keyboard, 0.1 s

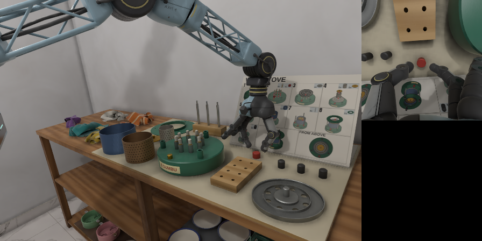R 233 354 791, -8 99 -7, -66 0 75, 39, tips 0 -33 176, 30 122 159, 0 30 178, -30 123 158. Camera 419, -3 28 96, 99 12 0

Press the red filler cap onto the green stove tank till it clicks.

> f1
